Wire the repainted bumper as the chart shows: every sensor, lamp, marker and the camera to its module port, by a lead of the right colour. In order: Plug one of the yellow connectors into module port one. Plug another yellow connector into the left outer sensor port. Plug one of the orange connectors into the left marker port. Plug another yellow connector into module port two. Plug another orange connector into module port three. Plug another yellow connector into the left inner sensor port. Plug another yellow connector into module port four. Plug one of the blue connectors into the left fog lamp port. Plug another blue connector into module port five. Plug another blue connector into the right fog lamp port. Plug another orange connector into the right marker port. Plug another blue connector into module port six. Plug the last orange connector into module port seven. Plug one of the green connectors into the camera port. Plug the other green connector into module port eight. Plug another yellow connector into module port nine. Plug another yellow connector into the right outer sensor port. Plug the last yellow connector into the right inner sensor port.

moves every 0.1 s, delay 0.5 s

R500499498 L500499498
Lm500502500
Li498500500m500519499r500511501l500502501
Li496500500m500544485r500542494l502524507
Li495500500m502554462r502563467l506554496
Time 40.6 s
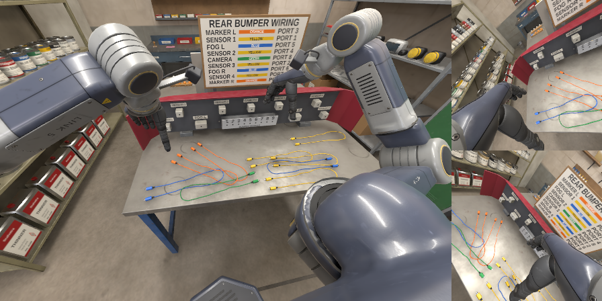C544 R545565362500600500449500586096t515488623i521606624m504606625r487607622l472604602e604565303 L457569333500600500552500414096t515512623i521394624m504394625r487393622l472396602e408538266 E469544

Lm502539457r503549448l507560468
Li498500500m502516471l505536455
Ll501509466
Lm500501494l500499485
Lm500500495r500499495
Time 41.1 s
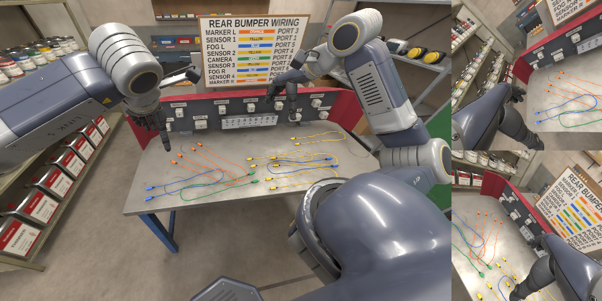C544 R545565362500600500449500586096t515488623i521606624m504606625r487607622l472604602e604565303 L457569333500600500552500414091t515512623i519394624m504418622r487412622l472404606e408538266 E469544

Rm500498500 Ll500500497
Ri498500500m500481499r500489501l500498501
Ri496500500m500456485r500458494l502476507
Ri495500500m502446462r502437467l506446496
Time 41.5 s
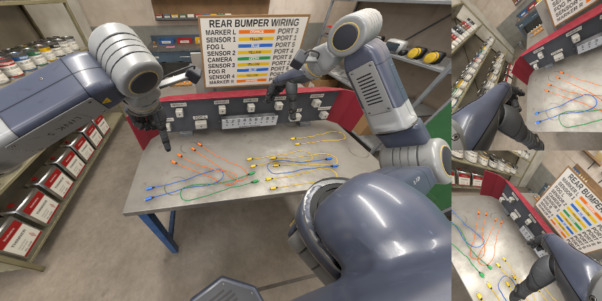C544 R545565362500600500449500586096t515488623i521606624m504606625r487607622l472604602e604565303 L457569333500600500552500414071t515512623i515395624m506457579r490461571l479462565e408538266 E469544

Rm502461457r503451448l507440468
Ri498500500m502484471l505464455
Rl501491466
Rm500499494l500501485
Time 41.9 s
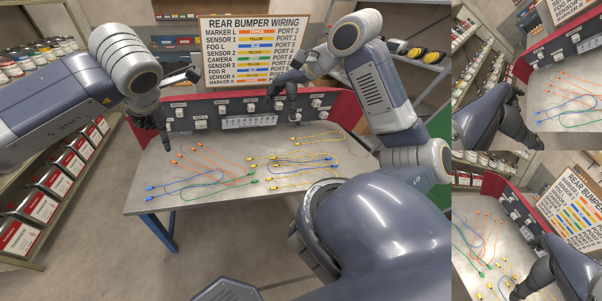C544 R545565362500600500449500586096t515488623i521606624m504600625r487604622l472604603e604565303 L457569333500600500552500414072t515512623i515394624m506457574r490460566l478461560e408538266 E469544

Rm500500495r500501495
Rl500500497 B502498498
B506492494
B512484488
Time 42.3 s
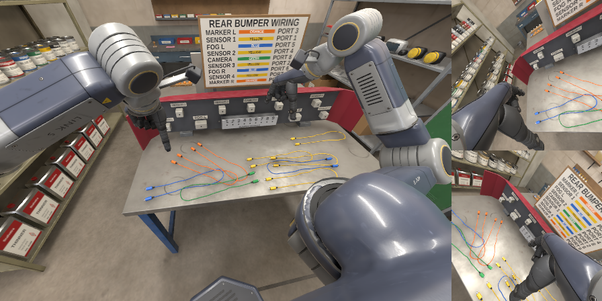C544 R545565362500600500449500586071t515488623i516604624m506544581r490539574l479538576e604565303 L457569333500600500552500414072t515512623i515394624m506457574r490460566l478461559e408538266 E469544

L501501502 B518475481
B524468475
B528461470
B532455466
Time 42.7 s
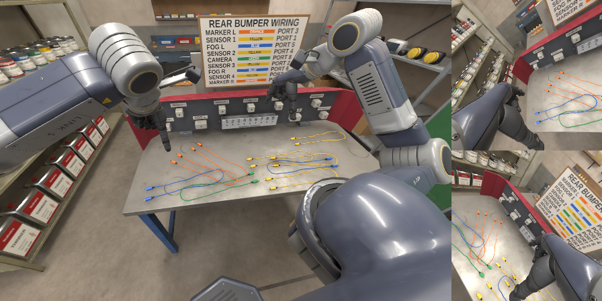C544 R545565362500600500449500586072t515488623i515606624m506543574r490540567l479539560e604565304 L457569333500600500552500414072t515512623i515394624m506457574r490460566l478461559e408538267 E469544

B535451463
B537448460
B538446458
B538445458
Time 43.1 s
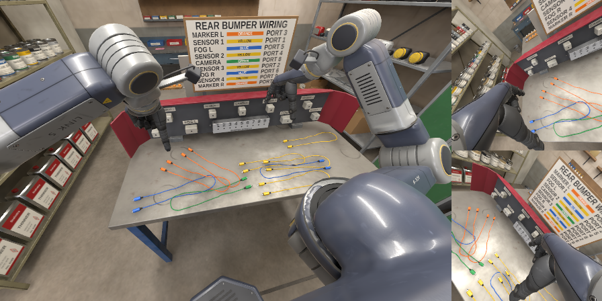C544 R545565363500600500449500586072t515488623i515606624m506543574r490540566l478539559e605565305 L457569333500600500552500414072t515512623i515394624m506457574r490460566l478461559e409538268 E469544

B538445458
B537447459
B536451462
B533455466
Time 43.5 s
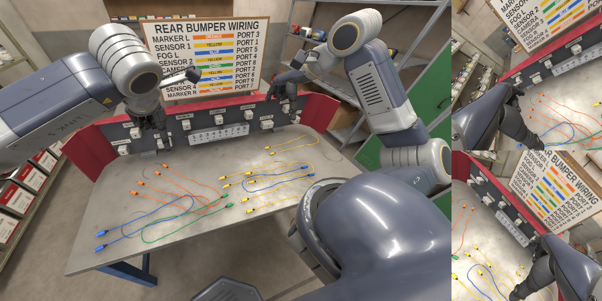C544 R545565362500600500449500586072t515488623i515606624m506543574r490540566l478539559e604565304 L457569333500600500552500414072t515512623i515394624m506457574r490460566l478461559e408538267 E469544

B528460469
R498498497 B524467474
B519474480
B513482486
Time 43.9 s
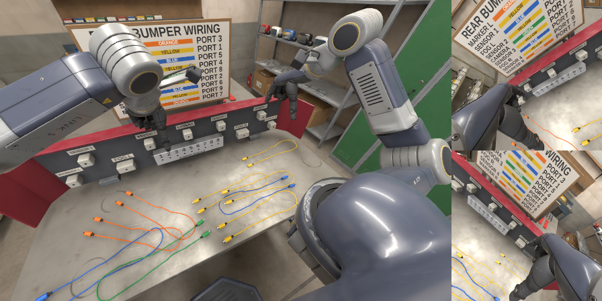C544 R545565362500600500449500586072t515488623i515606624m506543574r490540566l478539559e604565303 L457569333500600500552500414072t515512623i515394624m506457574r490460566l478461559e408538266 E469544

B507490492
hold
hold
hold
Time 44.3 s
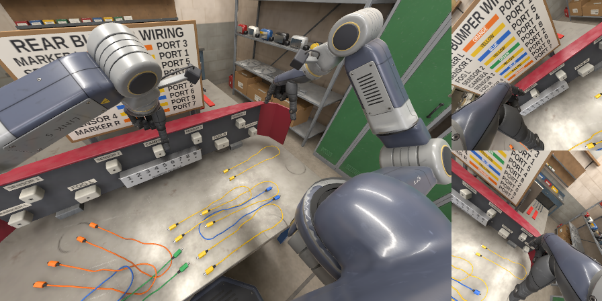C545 R545565361500600499449500586072t515488623i515606624m506543574r490540566l478539559e604564302 L457569332500600499552500414072t515512623i515394624m506457574r490460566l478461559e407537265 E469544

hold
hold
hold
hold
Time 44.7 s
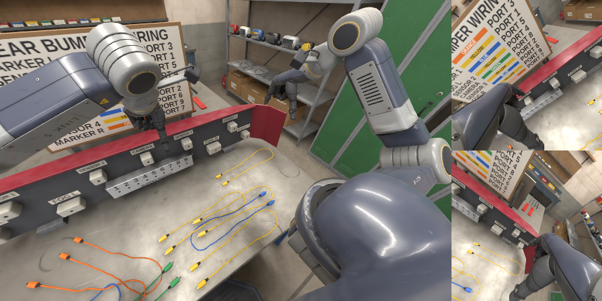C545 R544565361500600500449500586072t515488623i515606624m506543574r490540566l478539559e604564303 L456569332500600500552500414072t515512623i515394624m506457574r490460566l478461559e407537265 E469544

hold
E501500
E517504
E545511
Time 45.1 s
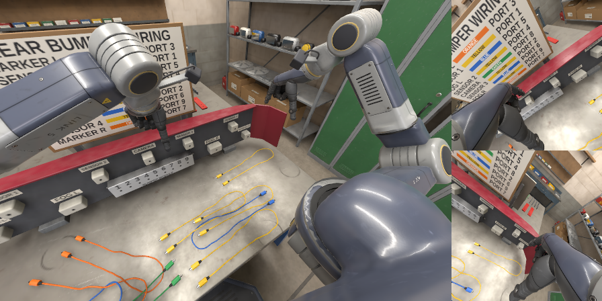C544 R545565362500600500449500586072t515488623i515606624m506543574r490540566l478539559e604565304 L457569333500600500552500414072t515512623i515394624m506457574r490460566l478461559e408538267 E469544

E576519
E597525
E598525
E578520
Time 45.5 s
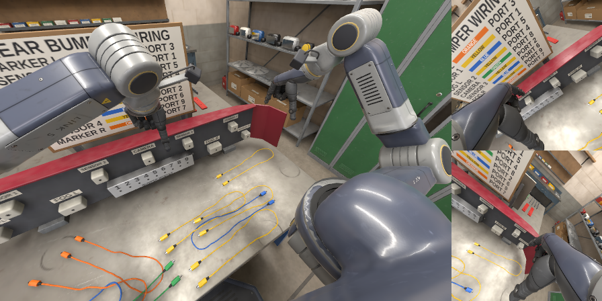C544 R545565362500600500449500586072t515488623i515606624m506543574r490540566l478539559e604565304 L457569333500600500552500414072t515512623i515394624m506457574r490460566l478461559e408538267 E469544

hold
hold
hold
hold
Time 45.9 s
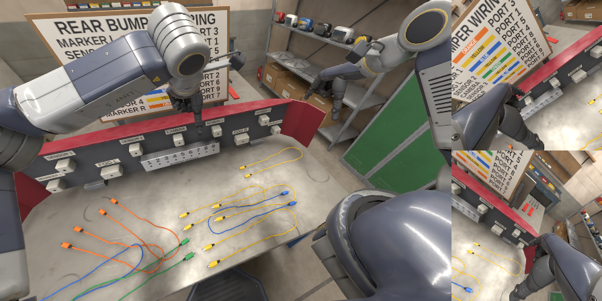C548 R579564347500600500473500596072t515488623i515606624m506543574r490540566l478539559e620563275 L486568342500600500528500404072t515512623i515394624m506457574r490460566l478461559e421536290 E484548

hold
R499499499
hold
R497501499t500506502i500494502 L497500499t500494502i500506502
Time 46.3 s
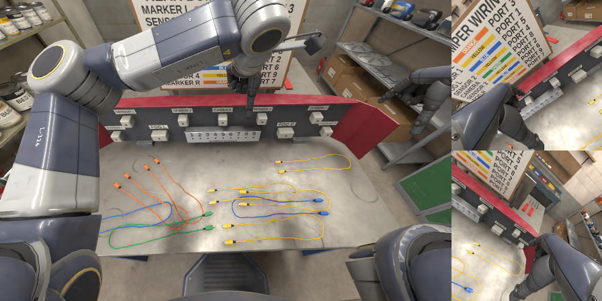C552 R607562324500600500499500600072t515488623i515606624m506543574r490540566l478539559e629562243 L517566343500600500501500400072t515512623i515394624m506457574r490460566l478461559e441535310 E499552

R492504498500500501500t500512502i500489502 L490501498500499499500t500488502i500511502
R483510498500500502500t500511501i500488501 L479502498500498498500t500489501i500512501
R471518498500499502500t500510499i500489497 L465504498501496497500t500490499i500511497
R462524497500499503500t500508495i500490491 L453505498501494496500t500492495i500510491
R456528497500499504500t500510489i501488483e498518504 L445506497500494495500t500490489i501512483e450514488
R453530497500499505500t501511484i501490486e497518505 L442507496500494495500t501489484i501510486e448518483
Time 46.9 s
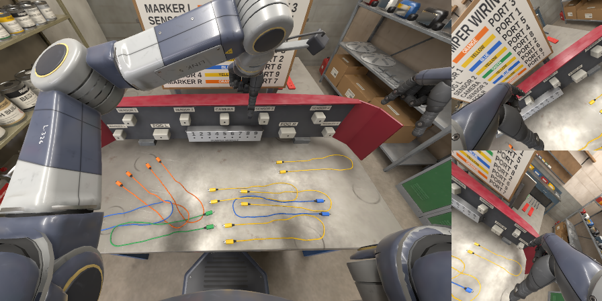C552 R607563323500600500500500600067t515491624i515602625m506543574r490540566l478539559e629562242 L517566343500600500501500400067t515509624i515398625m506457574r490460566l478461559e441535311 E500552

R453531497500498505500t501510487i501491492e496519508 L442507497501493496500t501490487i501510492e448518477
R454532496500498505500t501512492i501490498e495519511 L442507497501493496500t501488492i501510498e450519472
R453532496500499505500t500510497i500494499e495519513 L442507497500493496500t500490497i500506499e452521468
R453531497500499505500t500504499i500496500e493518516 L442507497500493495500t500496499i500504500e456523464
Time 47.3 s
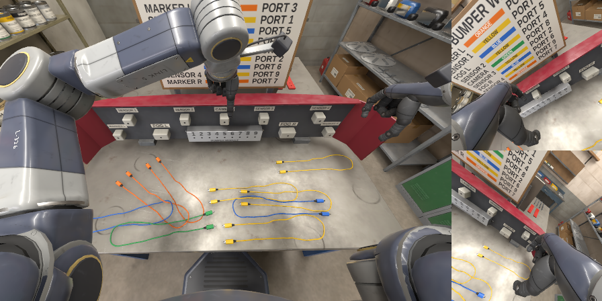C552 R594572322495600500499500600043t515506622i515584619m506543574r490540566l478539559e628567243 L501568342505600501508501400043t516494622i515416619m506457574r490460566l478461559e427537308 E500552

R453531497500499505500e492518518 L442507497500493495500e460525460
R453531497500499505500t500499500 L441507497501493496500t500501500i500501500e464526457
R454531496500498504500t500501500 L442507497501493496500t500498500
R454531496500498504500t500499500i500498499 L443507496502493496500t500499500i500503499
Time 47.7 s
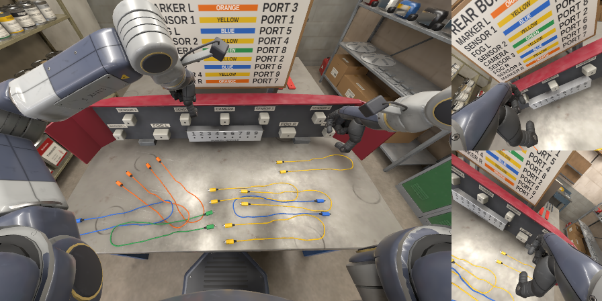C552 R574585321488599499496501600021t517521607i517570608m506543574r490540566l478539559e627575246 L476571341512599503518501402021t517479607i517430608m506457574r490460566l478461559e404545298 E500552

R454532497500499505500t500503499i501495498m500500498r500501498l501501499 L443508496502493496500i500501500
R454532497500499505500t500501500i500499500m500500501r500501500l501500500 L442507497502494495500t500499500i500499500e488528458
R454531497500499505500t500504499i500498499m500500499r500500499l500500499 L442507497502493495500i500499500
R454531497500499505500t500501501i499503501m500500501r500500501l500500501e476523521 L443508497502493496500
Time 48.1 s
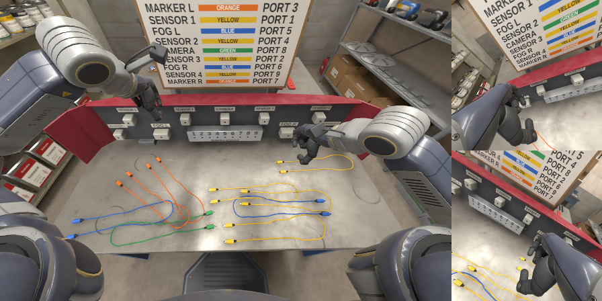C552 R554599321481598498495501600018t517523606i517568608m506543574r490540566l478539559e624583254 L451574340519598506528500404018t517477606i517432608m506457574r490460566l478461559e387555281 E500552

R455532497500499504500i500502501e475523519 L443507497502493496500
R455532497500499504500e472524517 L445506496502493496500
R455532497500499505500e471524513 L449506496502494496500
R458531497501499505500e473522508 L458505497502495497500
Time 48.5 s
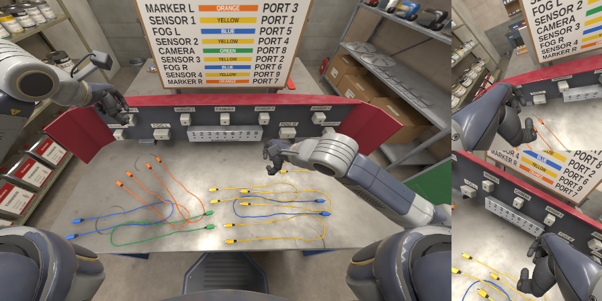C552 R533614320474597497493501600015t517525606i517566607m506543574r490541565l479539559e617593264 L426578340526596511538500407016t517475606i517432608m506457574r490460566l478461559e378567261 E500552

R466530498501499504500 L472504498501496498500
R476529498500499503500 L484501498
R487526499
R495521500 L500499499
